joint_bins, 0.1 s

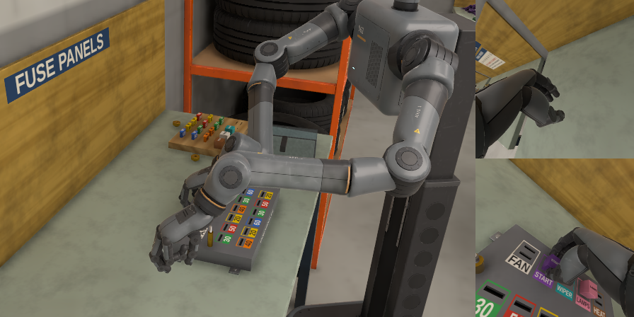R joints 69 6 -98 66 39 -75 118, 585 100 65, 0 1 -100, 91 -42 0, 26, tips 17 24 123, 25 66 125, 6 67 124, -14 43 56. L joints 27 52 -23 81 40 -58 29, 667 436 168, -1 1 -100, -98 -17 1, 30, tips 17 -24 124, 26 -70 125, 6 -70 124, -13 -40 67. Torso joints 802. Base. Camera 740 1327 872, -18 -87 -46, -98 18 5

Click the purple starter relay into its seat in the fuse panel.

128 129 128 129 128 127 128 72 128 127 128 128 130 128 128 129 128 128 128 128 128 128 128 128 128 128 128 81 128 128 128 128 128 128 128 128 128 128 128 128 128 128 128 128
